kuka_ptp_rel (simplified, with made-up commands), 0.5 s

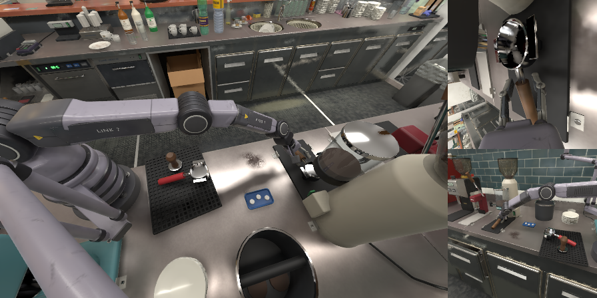R joints 46 90 31 -48 24 -56, 476 -572 52, 23 -67 -71, -67 42 -61, 35. Camera 43 -463 557, 51 30 -81, 50 -86 0

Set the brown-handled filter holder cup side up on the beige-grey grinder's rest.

PTP_REL {A1 -0.13, A2 -1.86, A3 3.73, A4 -3.32, A5 -1.12, A6 3.71}
GRIP(40.0)
